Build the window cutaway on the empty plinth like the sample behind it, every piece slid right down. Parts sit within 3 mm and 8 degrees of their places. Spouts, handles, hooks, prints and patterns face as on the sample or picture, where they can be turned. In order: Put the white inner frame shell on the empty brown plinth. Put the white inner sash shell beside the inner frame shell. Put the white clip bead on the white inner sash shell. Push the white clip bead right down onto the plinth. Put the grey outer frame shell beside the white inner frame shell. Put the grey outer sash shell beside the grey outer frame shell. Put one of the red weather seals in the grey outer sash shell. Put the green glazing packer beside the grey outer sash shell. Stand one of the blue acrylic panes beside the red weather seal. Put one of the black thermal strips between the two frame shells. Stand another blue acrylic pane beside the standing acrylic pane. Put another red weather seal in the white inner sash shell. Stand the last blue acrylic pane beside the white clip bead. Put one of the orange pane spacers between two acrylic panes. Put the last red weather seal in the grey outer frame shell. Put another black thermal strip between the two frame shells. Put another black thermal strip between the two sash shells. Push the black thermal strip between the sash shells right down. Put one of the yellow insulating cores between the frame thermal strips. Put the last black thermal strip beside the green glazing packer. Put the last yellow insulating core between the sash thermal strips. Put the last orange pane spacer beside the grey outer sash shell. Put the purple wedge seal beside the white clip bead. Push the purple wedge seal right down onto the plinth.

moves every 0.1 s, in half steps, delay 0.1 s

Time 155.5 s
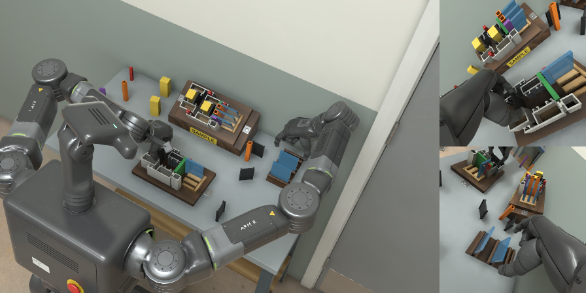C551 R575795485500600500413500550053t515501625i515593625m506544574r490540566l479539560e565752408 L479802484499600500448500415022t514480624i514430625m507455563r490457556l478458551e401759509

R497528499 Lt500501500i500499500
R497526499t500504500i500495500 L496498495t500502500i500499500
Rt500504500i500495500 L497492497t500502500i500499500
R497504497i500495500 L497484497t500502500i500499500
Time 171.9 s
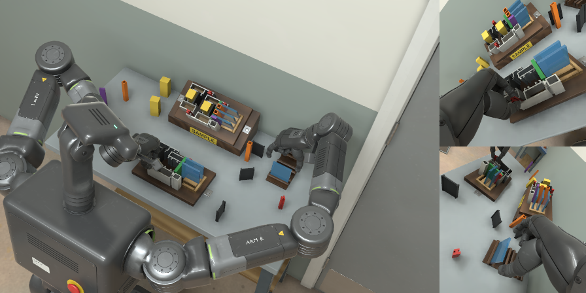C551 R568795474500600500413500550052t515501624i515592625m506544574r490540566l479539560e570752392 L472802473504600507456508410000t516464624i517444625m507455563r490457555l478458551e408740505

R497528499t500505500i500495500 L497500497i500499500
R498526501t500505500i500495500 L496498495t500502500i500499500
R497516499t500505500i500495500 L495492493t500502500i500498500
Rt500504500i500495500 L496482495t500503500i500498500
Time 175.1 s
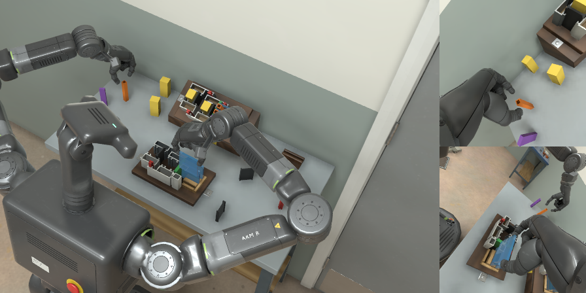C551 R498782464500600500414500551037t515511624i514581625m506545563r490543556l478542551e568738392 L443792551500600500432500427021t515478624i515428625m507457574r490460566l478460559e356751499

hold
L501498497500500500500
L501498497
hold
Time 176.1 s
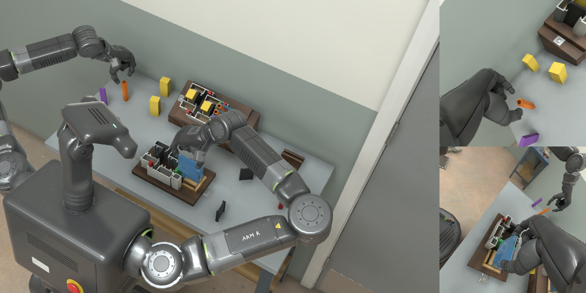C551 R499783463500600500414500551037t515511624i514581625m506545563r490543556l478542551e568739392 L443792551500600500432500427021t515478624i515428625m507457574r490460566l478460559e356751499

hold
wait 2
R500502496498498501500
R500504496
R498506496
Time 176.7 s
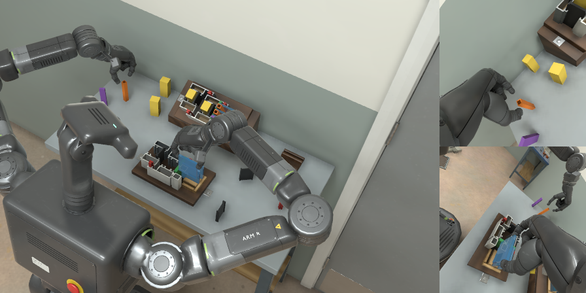C551 R499784463499600499413500550037t515511624i514581625m506545563r490543556l478542551e568739392 L444792551500600500432500427021t515478624i515428625m507457574r490460566l478460559e356751499

R499514498
R499524498
R499530498
R499530498e503510501
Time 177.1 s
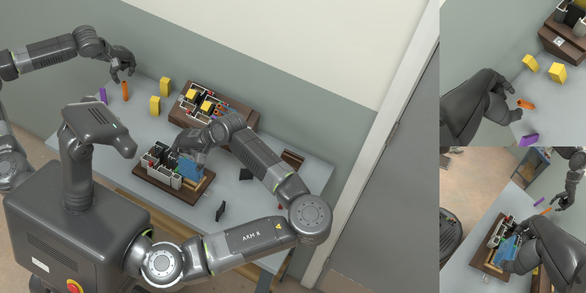C551 R499787463499600499413500550037t515511624i514581625m506545563r490543556l478542551e568741392 L444792551500600500432500427021t515478624i515428625m507457574r490460566l478460559e356751499

R499530498e504508498
R501530497e504510498
R499526498e504514500
R499518498e503510501
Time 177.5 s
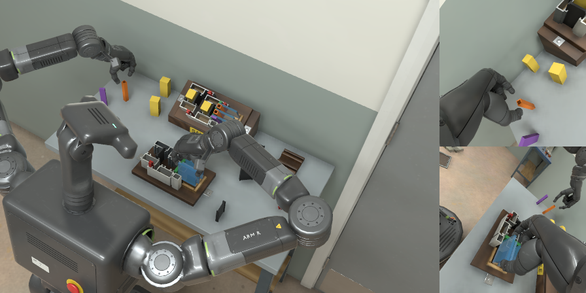C551 R499794463499600499413500550037t515511624i514581625m506545563r490543556l478542551e569743393 L443792551500600500432500427021t515478624i515428625m507457574r490460566l478460559e356751499

R499516498e501504502
R501518497
R501514497
hold
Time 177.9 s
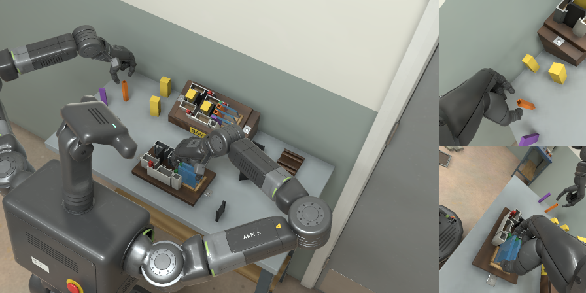C551 R499798463499600499413500550037t515511624i514581625m506545563r490543556l478542551e569744393 L443792551500600500432500427021t515478624i515428625m507457574r490460566l478460559e356751499

hold
Rt501515499i502485498 L499508498t500497500i500502500
R503498497t500505500i500495500 L499520498500498500500t500492500i500507500
Rt500499500i500501500 L498530496t501488500i501511500
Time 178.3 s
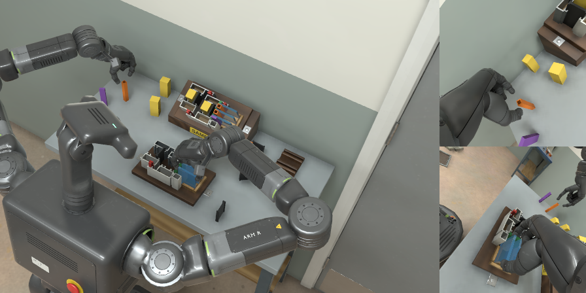C551 R499798463499600499413500550037t515511624i515581625m506545563r490543556l478542551e569744393 L443793551500600500432500427019t515477624i515429625m507457574r490460566l478460559e356752499

R503496497t500499500i500501500 L501526497t500489500i501511500
R501490497t500498500i500501500 L500516496t500498500i500502500
R501484497t500498500i500501500 Lt501494498i501506498m500500498r500500498l501500499
R501472497t500495500i500505500m500500502r500499501l500499501 Lt500498500i500503500m499500500r499500500l501501500
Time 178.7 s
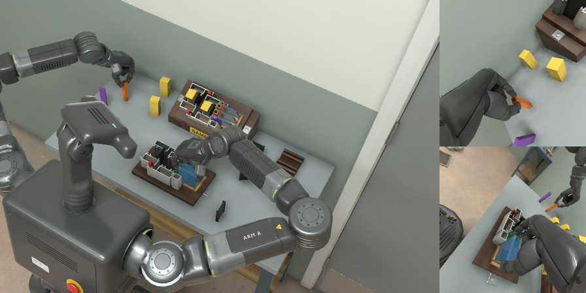C551 R499797463499600499413500550040t515509624i514583625m506545563r490543556l478542551e569744392 L443798551500600500432500426004t515467624i516439625m507457574r490460566l478460559e356753499

R499466498t500496500m500499506r500499502 Lt500499500i500502500r499500500
R499474498t500498500r500498506l501498505 Lt500495499i500505499m500500499r500500499l500500499
Rm500500506r500499504l500499504 Lt501490497i502509497m500500497r501500497l501500497
Ri501500500m500500506r500497505l501499506 L500498500
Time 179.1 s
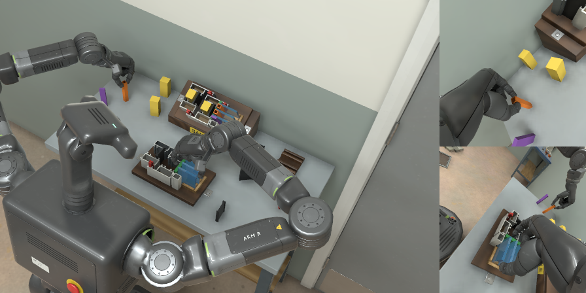C551 R499792463499600499413500550046t515505624i514588625m506544568r490541560l478540554e569743392 L443798551500600500433500426002t515466624i516441625m506457573r490460565l479461559e356753499

Rr500498503 Lt501490497i502510497m500500497r500500497l501500497
Rr500499503l501499504 Lm500500497r500500497
Rm500500501r500500502l500500502 Lm500500497l500500498
R503496497501498502500t500503500i500497500m500500501r500501503l500500501 L501494497m500500497r500500497l500500498
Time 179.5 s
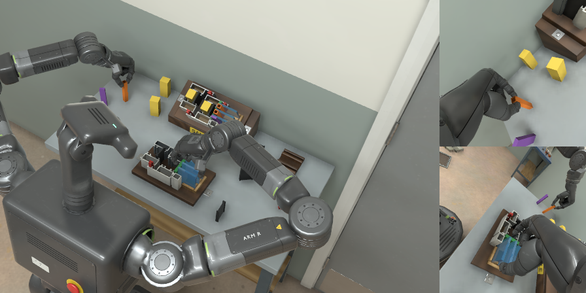C551 R499792463499600499413500550045t515506624i515588625m506544574r490539564l479539559e569743392 L443798551500600500433500426001t515465624i517442625m506456569r490460561l479461555e356753499

R517490495501494502500t500508500i500492500 L500476496
R537484491502490499500t500512500i500488500 L505454491500498500500m500500497r500499497l500499498e504482500
R565484484502482499500t500511500i500488500 L516434472502496499500e509470501
R589490479500474500500t500510500i500490500 L532426450502492499500m500500497l500499498e514466503
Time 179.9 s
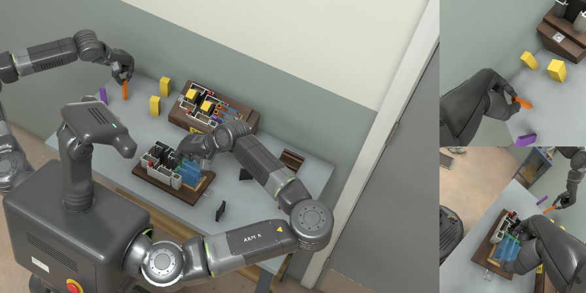C551 R504791462499600500411499546032t515515624i515578625m506544574r490540566l479539559e570745388 L444793550500600500433500426001t515465624i517442625m506456566r491460558l479460553e356750499

R605494476500470500500t500507500i500495500e511522463 L542432429502492499500m500499498r499499499l500499499e521468504
R609498477499470498500t500502500i500497500e508516471 L550446417500492500500e530468505
R609496477499470498500t500498500e505508474 L556456410500492500500
R607502476499468498500t500503499i500494499m500500499r500500499l500500499 L556466406501490502500t502490497m500499499r500499499l500499499
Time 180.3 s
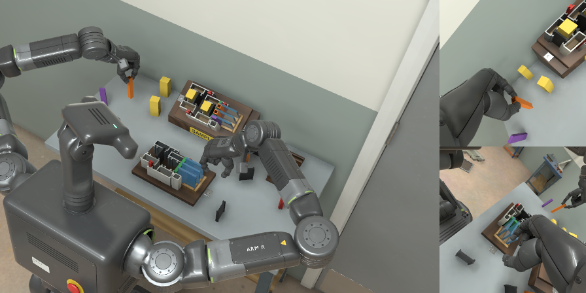C551 R524789458499600500404499528021t515522624i515571626m506544574r490540566l479539559e572748381 L453781537501600501437501422001t515465624i517442625m506455563r490459557l478459552e361743500

R608504478499468498500t500502500i499499500m499500500r499500500l501500500 L558474405500490500500
R608506479499470498500t500504499i500497499m500500499r500500499l501500500 L558476405502492499500
R608508478499470498500t500500501i500502500m500500501r500500501l500500501 L557480403502492499500e567460509
R606510478499470498500 L557482403500492500500e574456506
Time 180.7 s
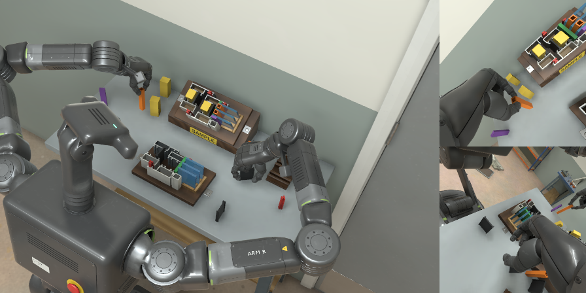C551 R545791454499600500400499507017t515524624i515568625m506544574r490540566l479539559e572751380 L464776518500600502442502418002t516465624i517442625m506454563r490458556l478458551e372737503

R601514478499470498500 L557486403500492500500e581456503
R594524481499472498500 L557490403500492500500e591464501
R568530487499478498500r500500499 L560488404502490499500e599458494
R536534494499484498500 L557492403500490500500e601458487
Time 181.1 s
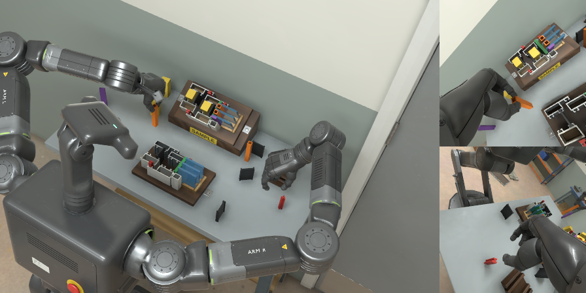C551 R565794450499600500401499488019t515523625i515570625m506544575r490540567l479539560e572753384 L476773499500600503447503415002t516465624i517442625m506454562r490458556l478458551e390729503

R512524497t500500499 L557494401500492500500
R501510497 L555496402500492500500
L556496406501492497500
L552502412501492497500
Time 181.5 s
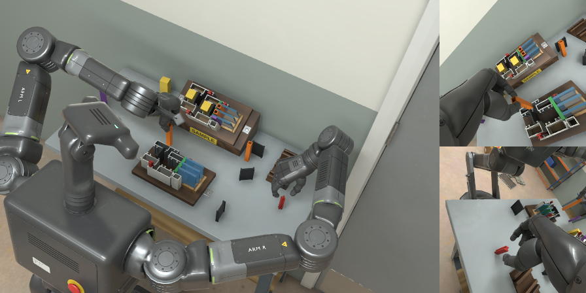C551 R568799449499600500402499483019t515523624i515570625m506544575r490540566l479539560e572754385 L488773480500600504452503412002t516465624i517442625m506454562r490458556l478458551e410721497

L539512432500494500500
L524518458500496500500
L509514481
hold
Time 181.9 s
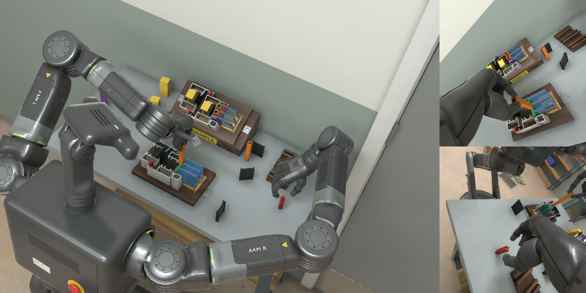C551 R568799449500600500401500483019t515523624i515570625m506544575r490540566l479539560e572754385 L495775468500600504456504410002t516465624i517442625m506454562r490458556l478458551e422720493

hold
hold
hold
hold
hold
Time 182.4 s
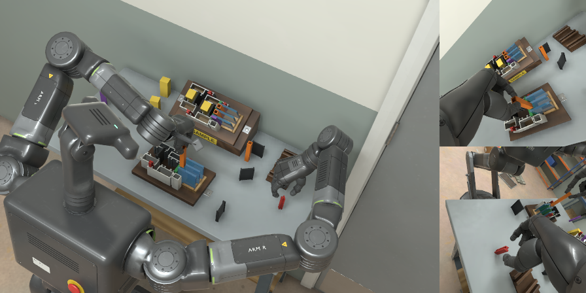C551 R568799449500600500401500483019t515523624i515570625m506544575r490540566l479539560e572754385 L496776468500600504456504410002t516465624i517442625m506454562r490458556l478458551e422720493

R496496502 L494500502
hold
hold
R496498500
hold
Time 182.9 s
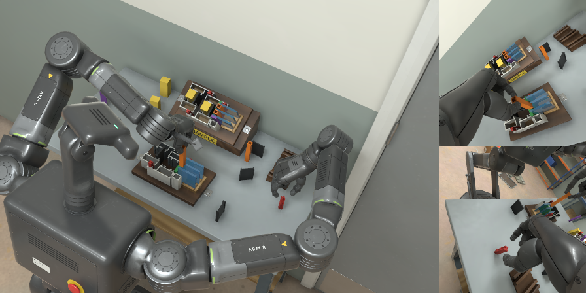C551 R568799450500600500401500483019t515523624i515570625m506544575r490540566l479539560e572754385 L495776468500600504456504410002t516465624i517442625m506454562r490458556l478458551e422721493

hold
L497500499500502500500
L497502499500504500500e496498502
L496506500500504500500e498500501
L496506500
hold
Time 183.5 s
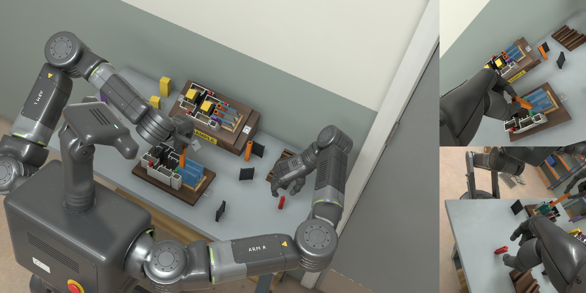C551 R568799450500600500401500483019t515523624i515570625m506544575r490540566l479539560e572754385 L495777468500600504454504411002t516465624i517442625m506454562r490458556l478458551e421721494

hold
R497496499
L497498499
hold
L497506499
L497516499
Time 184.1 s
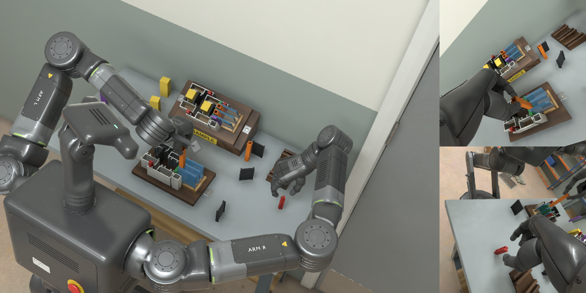C551 R568799450500600500401500483019t515523624i515570625m506544575r490540566l479539560e572754385 L495778468500600504454504411002t516465624i517442625m506454562r490458556l478458551e422721494

L499526498
L499530498
L497532499
L496532500
